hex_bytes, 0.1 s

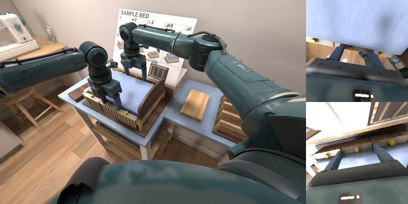R -89 368 520, 1 100 2, 87 0 -49, 94. L -171 370 335, 0 100 -1, 87 -1 -49, 70. Base. Head -24 47. Camera 467, 0 73 68, 100 0 0

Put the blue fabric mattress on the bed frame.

82580880080080A7FB2537DD7FF7FF8008008005DD800800800800800
